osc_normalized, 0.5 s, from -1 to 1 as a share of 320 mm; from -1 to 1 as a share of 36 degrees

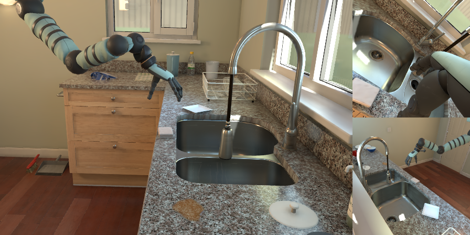R 614 -254 1103, 0 0 -100, 100 0 0, 96, tips 15 -12 123, 26 105 125, 5 106 125, -16 105 122, -40 102 103. Base. Camera 663 -1461 1394, 0 96 -30, 100 1 3

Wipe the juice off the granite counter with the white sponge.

[0.013, 0.146, -0.220, -0.004, -0.003, 0.089, -0.68, 0.000, 0.033, 0.004, -0.003, -0.024, 0.001, 0.000, -0.019, 0.000, 0.002, -0.029, 0.000, 0.004, -0.015, 0.009, 0.000, 0.001, 0.000]
